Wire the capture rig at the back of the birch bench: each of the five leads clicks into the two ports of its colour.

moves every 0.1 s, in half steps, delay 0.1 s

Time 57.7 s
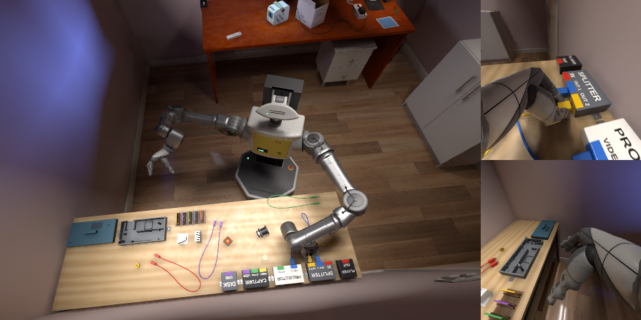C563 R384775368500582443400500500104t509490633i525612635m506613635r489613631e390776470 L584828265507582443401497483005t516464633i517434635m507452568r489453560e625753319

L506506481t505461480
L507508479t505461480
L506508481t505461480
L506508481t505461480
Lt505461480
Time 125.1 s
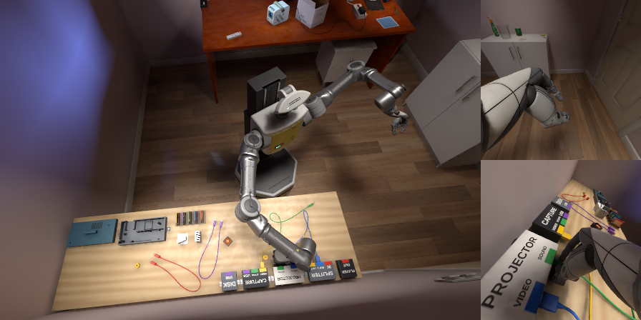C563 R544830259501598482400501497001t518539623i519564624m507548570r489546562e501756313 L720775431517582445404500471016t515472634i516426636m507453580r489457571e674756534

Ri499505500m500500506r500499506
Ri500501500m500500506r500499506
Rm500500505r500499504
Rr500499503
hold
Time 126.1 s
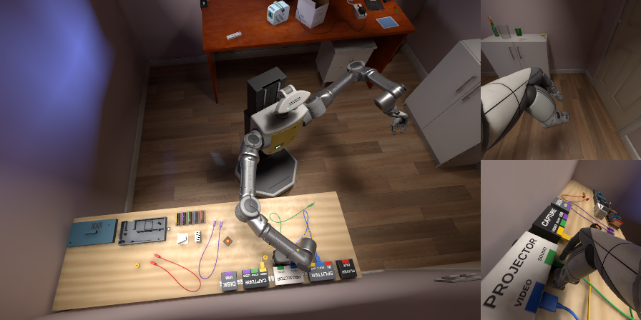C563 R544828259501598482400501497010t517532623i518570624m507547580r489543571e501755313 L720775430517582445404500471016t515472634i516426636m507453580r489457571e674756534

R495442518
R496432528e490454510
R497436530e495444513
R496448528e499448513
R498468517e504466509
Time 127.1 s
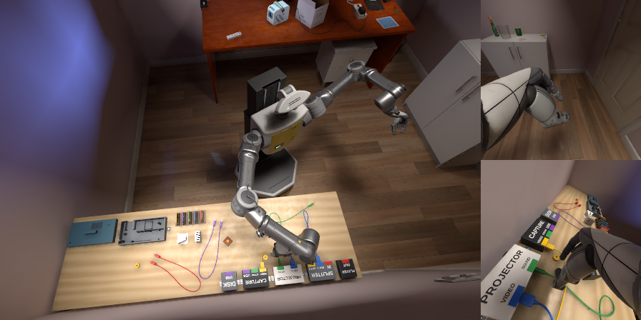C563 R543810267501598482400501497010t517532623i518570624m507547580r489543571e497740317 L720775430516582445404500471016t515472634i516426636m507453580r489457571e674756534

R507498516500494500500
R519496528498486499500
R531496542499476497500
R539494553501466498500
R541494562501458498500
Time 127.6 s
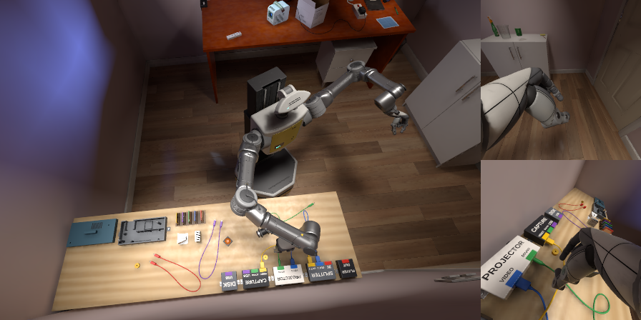C563 R549810274505598482401502484010t517532623i518569624m507547580r489543571e496739318 L720775431517582445404500471016t515472634i516426636m507453580r489457571e674756534

R544496565502454496500
R543494563502452496500
R543494558504452497500
R540496556504452497500
R538496555504450497500
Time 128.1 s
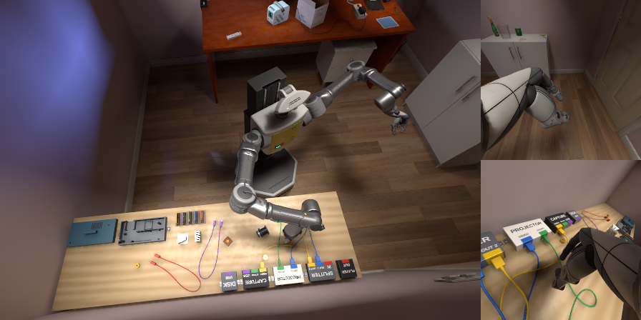C563 R561809290513598487417504444010t517532623i518569624m507547580r489543571e495735319 L720775431516582445404500471016t515472634i516426636m507453580r489457571e674756534

R537494552504450497500
R539494553505452496500
R540496552504452497500e498490504
R538496551504450497500e500490504
R537496552504450497500
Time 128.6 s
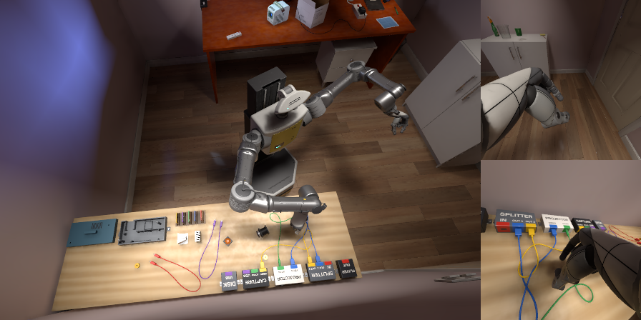C563 R572808303518598496447506415010t517532623i518569624m507547580r489543571e494732320 L720775431516582445404500471016t515472634i516426636m507453580r489457571e674756534

R537498552504450497500
R540500552504450497500
R540504552505452498500
R541510554504452500500
R543516555503450499500
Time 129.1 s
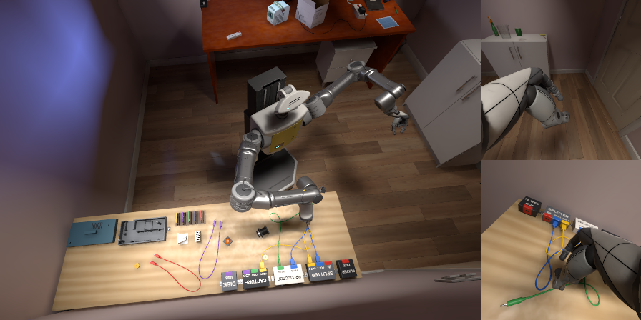C563 R584808320517598509495510401010t517532623i518569624m507547580r489543571e495732320 L720775431516582445404500471016t515472634i516426636m507453580r489457571e674756534

R543524555504452497500
R541534554505454498500e528518490
R535540544504460500500
R528544536503466499500
R519542524503474499500
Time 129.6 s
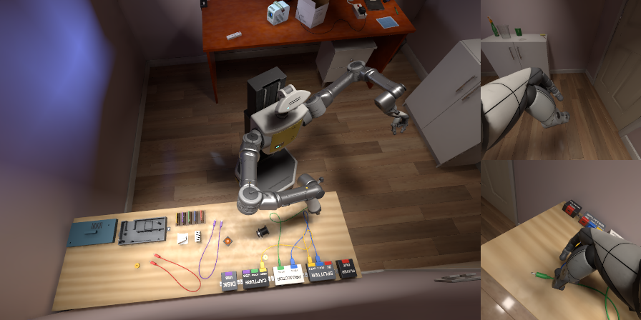C563 R594816333512598517533513406010t517532623i518569624m507547580r489543571e502736318 L720775431517582445404500471016t515472634i516426636m507453580r489457571e674756534

R510534515503482499500
R504522509501490498500
R502512505500496500500
R499504502500498500500
hold
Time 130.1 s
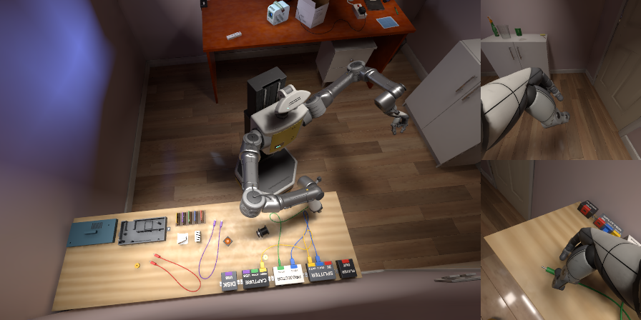C563 R597824337508598520547514413010t517532623i518569624m507547580r489543571e506741316 L720775431516582445404500471016t515472634i516426636m507453580r489457571e674756534

hold
hold
hold
R497510505495502497500
R496520507489504494500
R495526509486504492500
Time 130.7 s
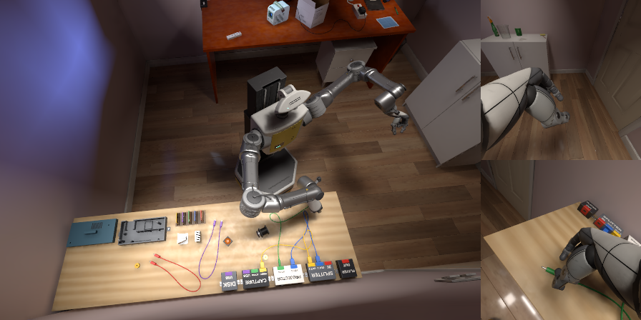C563 R597824337509598520547513413010t517532623i518569624m507547580r489543571e506741316 L720775431516582445404500471016t515472634i516426636m507453580r489457571e674756534

R495528509484504491500
R496528507489504494500
R497526505
R496522503t500501500
R497520501
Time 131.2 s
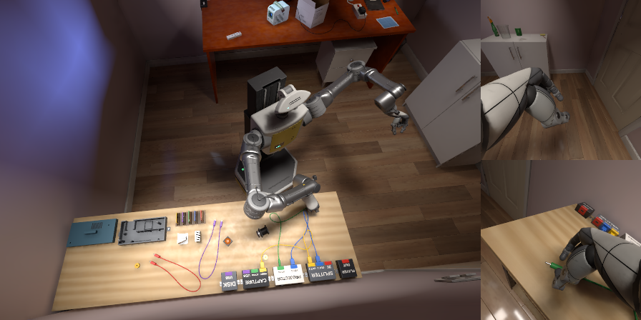C563 R597832338515598509545501411010t517532623i518569624m507547580r489543571e510746315 L720775431516582445404500471016t515472634i516426636m507453580r489457571e674756534

hold
hold
hold
Rt501503500i500498500
Rt501506500i500495500
hold
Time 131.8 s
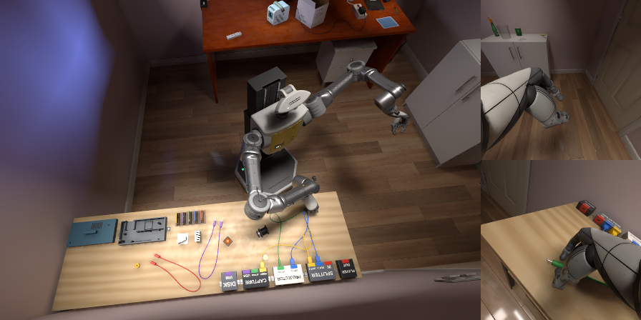C563 R597835338515598509545501410009t517533623i518569624m507547580r489543571e511748315 L720775431516582445404500471016t515472634i516426636m507453580r489457571e674756534

Rt501506500i500495500
R497498501t501506500i501495500
Rt500501500i500499500
Rt500503498i500497498m500500499r500500499
Rt501505497i501495497m500500497r500500497
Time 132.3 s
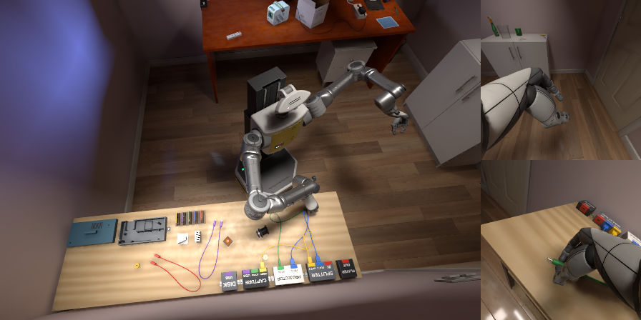C563 R597835338515598509545501411000t518539623i519564624m507547580r489543571e511748315 L720775431516582445404500471016t515472634i516426636m507453580r489457571e674756534

Rm500500496
Rr500500497
Rt500505499m500500497r500500497
Rt500505499m500500497r500500497
Rt500505499m500500497r500500497
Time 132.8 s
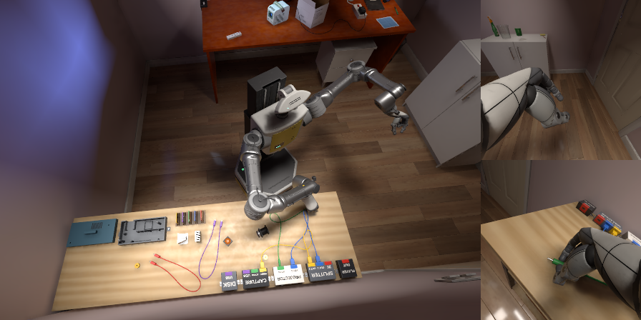C563 R597835338515598509545502411000t518540622i519563623m507547576r489543567e511748315 L720775431516582445404500471016t515472634i516426636m507453580r489457571e674756534

Rm500500497r500501497
hold
Rt501506498i501494498m500501498
R497496501t501510496i502489495r500501499
R497494501t501513495i502487494m500501498
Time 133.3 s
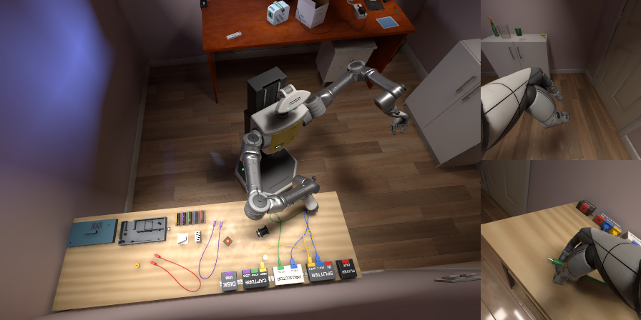C563 R597835338515598509545501411000t518540622i519563623m507547571r489544563e511748315 L720775431516582445404500471016t515472634i516426636m507453580r489457571e674756534

R499492502t501513495m500501498r500501498
R499488502t501513495i502487494r500501498
R497482501t501513495m500500499
R494474499501500498500t501513495m500500499
R489468499504504493500t501513495
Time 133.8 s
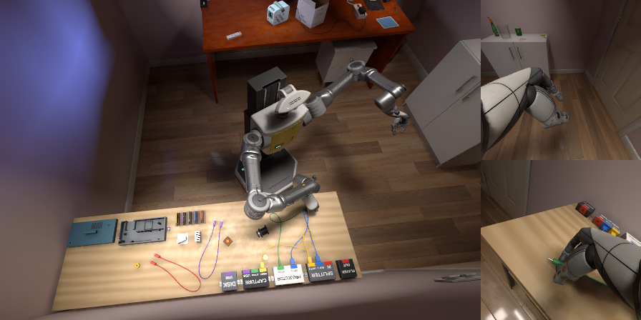C563 R597833338515598509545501411000t518541622i519562623m507549569r489546561e510746315 L720775431516582445404500471016t515472634i516426636m507453580r489457571e674756534

R480464498505512487500t501513495
R471460495505522482500t501513495
R462456495506532481500t501513495i503487493
R455454494507540479500t501513495
R453454490505546478500t501513495
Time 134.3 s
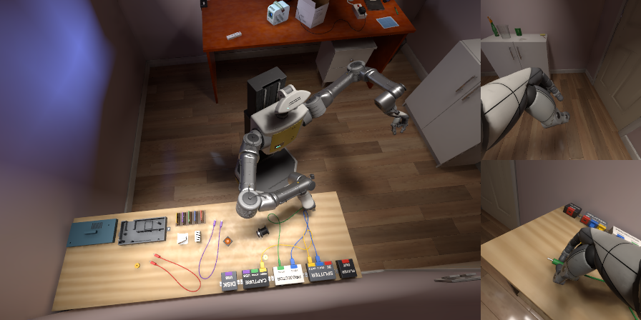C563 R592822337529595510530501405000t518541622i519562624m507549568r489546561e500743316 L720775431516582445404500471016t515472634i516426636m507453580r489457571e674756534

R454460484503550479500t501513495
R456464476499554481500t501513495e488488505
R460470469499554486500t501513495e502486505
R465474465497554489500
R468482459496556491500
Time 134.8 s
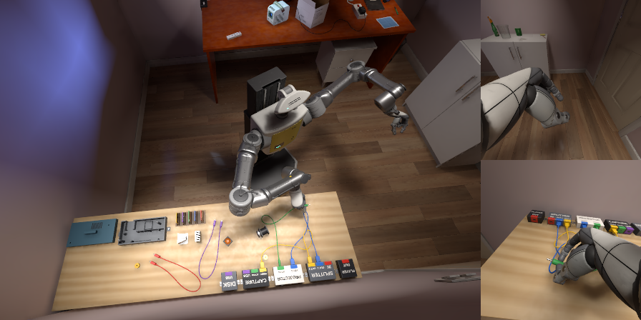C563 R581811331547588494485501401000t518541622i521562624m507549568r489546561e492740318 L720775431516582445404500471016t515472634i516426636m507453580r489457571e675756534

R472486455497556494500
R473488453496556495500
R474490452496556498500e535492499
R476492448496556498500e538474505
R476492444496556498500e537464511
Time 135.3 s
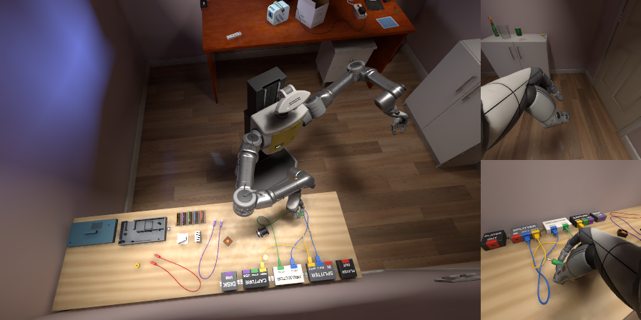C563 R573808318543584468439501421000t518541622i521562624m507549568r489546561e498739317 L720775430517582445404500471016t515472634i516426636m507453580r489457571e675756534

R472494439497556501500e530462512
R466494433497556501500e525468512
R456498423499550502500e513464514
R445504413502546501500e496474511
R436508408504544500500e481500501
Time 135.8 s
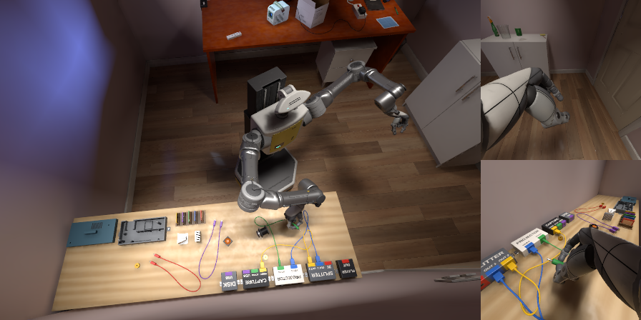C563 R564807300522584449408500461000t518541622i521562624m507549568r489546561e504730321 L720775431517582445404500471016t515472634i516426636m507453580r489457571e675756534

R430514411508544502500
R421520415511544501500
R413524422513538501500
R397524434513522498500
R380524448512504495500
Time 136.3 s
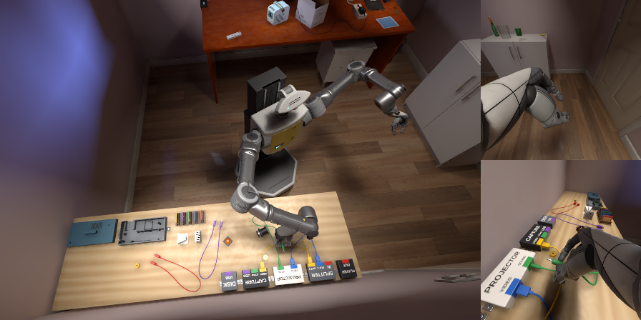C563 R544811277501588453400501500000t518541622i521562624m507549568r489546561e496734319 L720775430516582445404500471016t515472634i516426636m507453580r489457571e674756534

R370528463513494493500
R373532474516490493500e394510531
R400540479522490494500e424518522
R434546480525492496500e460530506
R466546479523496499500
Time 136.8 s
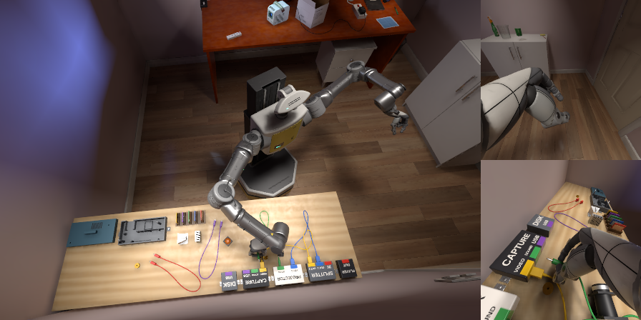C563 R515819267506593465400506499000t518541622i521562624m507549568r489546561e470738325 L720775431517582445404500471016t515472634i516426636m507453580r489457571e674757534

R487536482518498501500
R498522487511498501500
R501510494506500501500
R499502497503500499500
R500500500
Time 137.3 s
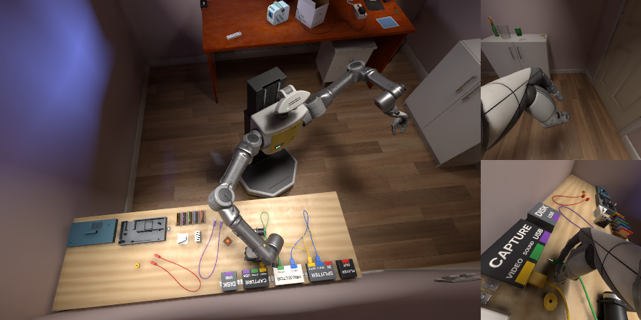C563 R509829263507598482400506497000t518541622i521562624m507549568r489546561e471744323 L720775430517582445404500471016t515472634i516426636m507453580r489457571e674756534

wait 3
Rt504513495
Rt504513495
R501498503t504513495
Rt504513495
Rt504513495
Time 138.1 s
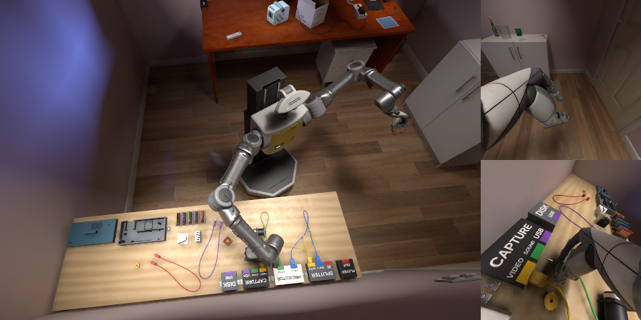C563 R509829263507598482400507497000t518541622i521562624m507549568r489546561e471744323 L720775430517582445404500471016t515472634i516426636m507453580r489457571e674756534

Rt504513495
Rt504513495
R498498499t505513495
R498502492501502498500t505513495
R497506485501504494500t505513495
R496506486t505513495
R498500492t505513495
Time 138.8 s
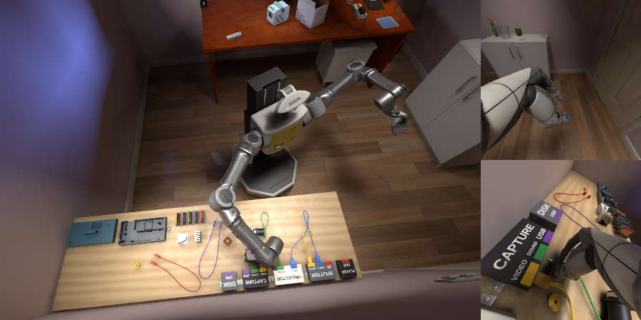C563 R509830261510598483400510498000t518541622i521562624m507549568r489546561e472745322 L720775430517582445404500471016t515472634i516426636m507453580r489457571e674756534

R498498495500500500500t505513495
R498498495t505513495
R498498495t505513495
R500498496t505513495
R499500497t505513495
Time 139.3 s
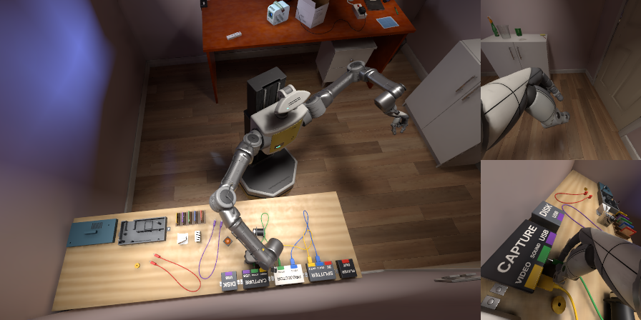C563 R509830259510598483400510499000t518541622i521562624m507549568r489546561e472745322 L720775431517582445404500471016t515472634i516426636m507453580r489457571e674756534

R497502496t505513495
R500498496t505513495
R501494498t506513495
R502496496t506513495
R500500496t506512495
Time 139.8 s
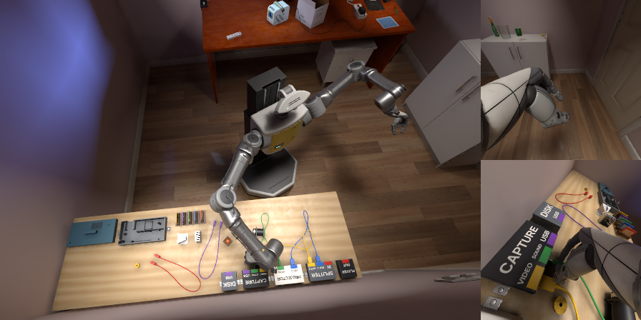C563 R509830259510598483400510499000t518542622i521563624m507549568r489546561e473745322 L720775430517582445404500471016t515472634i516426636m507453580r489457571e675756534

R499502497t506512495
R499500497t506513495
Rt506513495
Rt506513495
Rt506513495
Rt506513495
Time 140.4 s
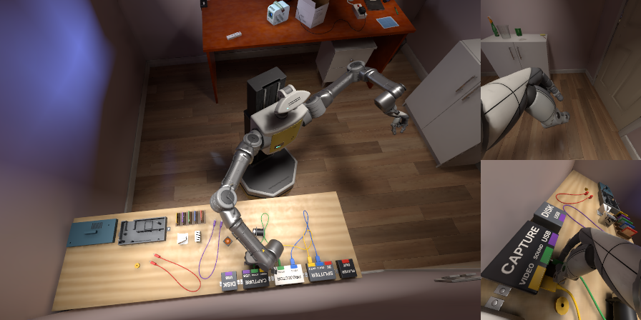C563 R509830258510598483400510499000t518541622i520563624m507549568r489546561e473746321 L720775431517582445404500471016t515472634i516426636m507453580r489457571e674756534

Rt506516493i501484491
R498500495t507525487i504476484m500500501
R500502491t508529484i507473481
R500502488t508530484i507473481m499500500
R499502486t508529484m500500499
R499504481t508529484
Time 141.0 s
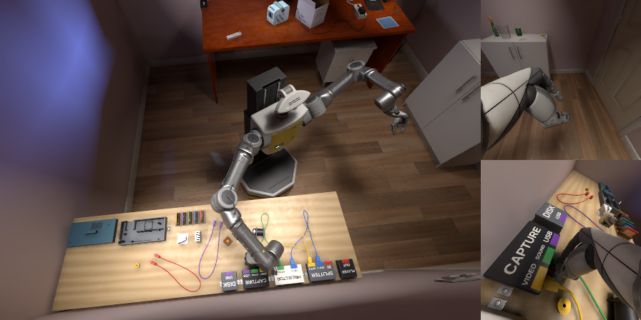C563 R510831257510598483400510499000t518542622i519562623m507549569r489546561e474746321 L720775431517582445404500471016t515472634i516426636m507453580r489457571e675756534

R499504481t508529484
R501504482t503529483i506472481
R500506479t504530483
Rt503529484
Rt503530484
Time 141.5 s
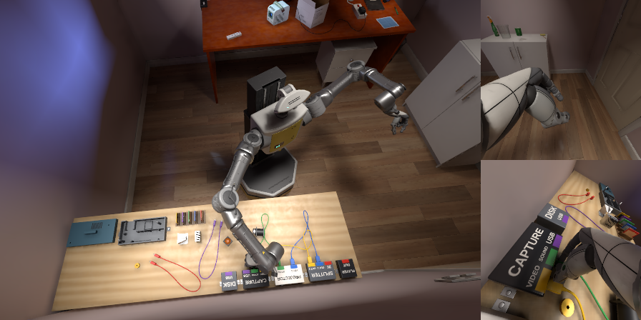C563 R510831255510598483400510499000t518542622i519562623m507549568r489546561e475747320 L720775431516582445404500471016t515472634i516426636m507453580r489457571e675756534

Rt503529484
Rt503529484
Rt503529484
R500506484t503530484
Rt504528485i506474483r500501499
R499504493t502523489i504478487m500500499
R499500502t502517492i504483491
R498500504t501512495i502488494
